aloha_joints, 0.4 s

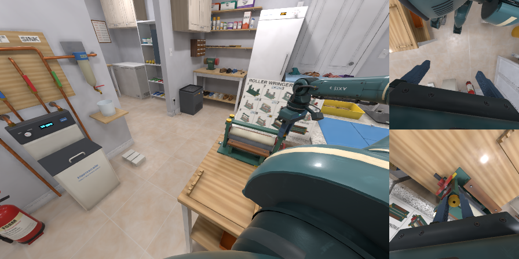R joints 44 118 -63 89 -69 75 166, 217 -662 200, 0 -1 -100, 22 97 -1, 26. L joints 153 38 -102 114 -34 97 -106, 260 124 447, 0 0 -100, 0 100 0, 110. Torso joints 419. Base. Head -39 34. Camera 98 -55 545, 64 -51 -57, -62 -78 0
[2.673, 0.668, -1.772, 1.988, -0.592, 1.698, -1.846, 1.00, 0.768, 2.068, -1.105, 1.552, -1.209, 1.316, 2.895, 0.23, 0.419, 0.000, 0.000, 0.000, -0.674, 0.601]

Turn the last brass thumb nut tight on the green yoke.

[2.673, 0.667, -1.772, 1.988, -0.591, 1.698, -1.846, 1.00, 0.769, 2.068, -1.105, 1.554, -1.209, 1.315, 2.897, 0.37, 0.419, 0.000, 0.000, 0.000, -0.674, 0.601]
